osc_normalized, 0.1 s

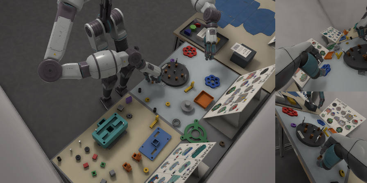R 486 -70 878, 3 3 -100, 80 60 4, 13, tips 22 34 153, 23 82 155, 8 54 93. L 610 269 969, 35 -32 -88, -66 58 -48, 30, tips 21 -33 153, 30 -83 155, 6 -83 155. Base. Camera 1150 -829 2249, -40 38 -83, 66 75 3

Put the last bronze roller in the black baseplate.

[0.000, 0.000, 0.000, 0.000, 0.000, 0.000, 0.91, 0.000, 0.011, 0.000, 0.003, -0.022, 0.003, 0.000, 0.000, 0.000, 0.000, 0.000, 0.000, 0.000, 0.000, 0.000, 0.50, 0.000, 0.000, 0.000, 0.000, 0.000, 0.000, 0.000, 0.000, 0.000, 0.000, 0.000, 0.000]
